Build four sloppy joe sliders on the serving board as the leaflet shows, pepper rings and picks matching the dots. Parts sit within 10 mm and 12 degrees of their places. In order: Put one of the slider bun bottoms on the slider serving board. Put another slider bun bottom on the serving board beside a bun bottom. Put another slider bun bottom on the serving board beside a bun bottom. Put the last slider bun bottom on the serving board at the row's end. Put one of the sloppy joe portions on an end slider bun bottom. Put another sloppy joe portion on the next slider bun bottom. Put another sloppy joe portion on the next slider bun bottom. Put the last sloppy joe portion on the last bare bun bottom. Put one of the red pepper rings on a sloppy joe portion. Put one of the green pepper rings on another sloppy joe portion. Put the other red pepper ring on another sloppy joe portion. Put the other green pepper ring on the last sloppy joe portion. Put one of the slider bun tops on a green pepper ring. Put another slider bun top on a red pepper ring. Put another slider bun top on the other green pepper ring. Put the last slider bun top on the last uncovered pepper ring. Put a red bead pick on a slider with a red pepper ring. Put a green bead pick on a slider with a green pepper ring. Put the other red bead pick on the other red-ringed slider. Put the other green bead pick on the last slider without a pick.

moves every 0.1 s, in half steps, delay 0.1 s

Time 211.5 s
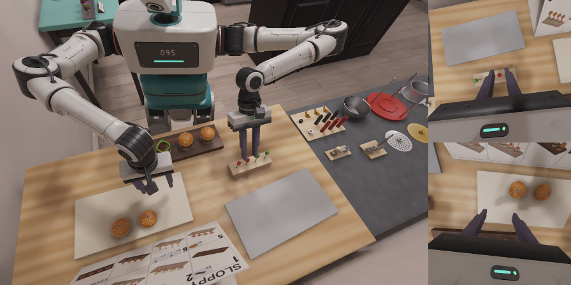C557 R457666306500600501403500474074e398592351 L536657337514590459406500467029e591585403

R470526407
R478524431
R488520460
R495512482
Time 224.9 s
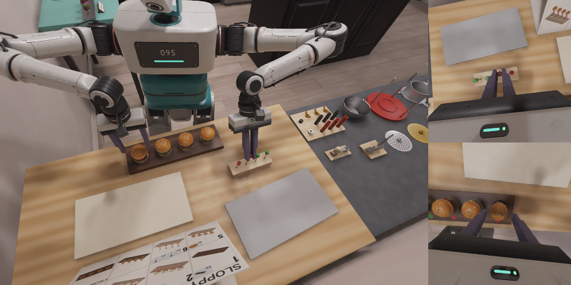C557 R434657347500600500403500474074e361581367 L537655338514590458405500467013e591584405

R414454483501510502500 L430440503500504500500e458446463
R403470480500512500500 L410464505500506500500e445448445
R400480480500512500500 L399484507500508500500e435452438
R400484480501512502500 L396496506498510501500e426458439
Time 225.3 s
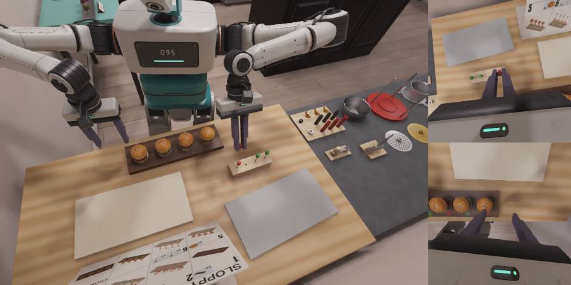C557 R416648343501600500402501482074e347583379 L521644339513590458404500471013e579572394

R402486479501512502500 L396502506498510501500e421464442
R405490479501512502500 L396502509498508501500e416470445
R419494482499510503500 L396500509501508502500e412474450
R445500489499506503500 L396500506501510502500e411478456
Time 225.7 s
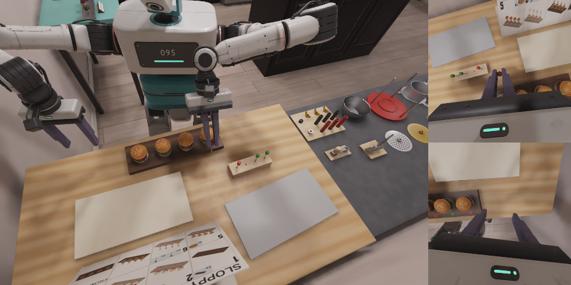C557 R394645339501600500400501491074e338588389 L497644341511589456403501477013e560565381

R472504494499504503500 L397502508498510501500
R491504497 L397502508498508501500
L396500506498508501500
R500500500500500500500 L397500508498510501500
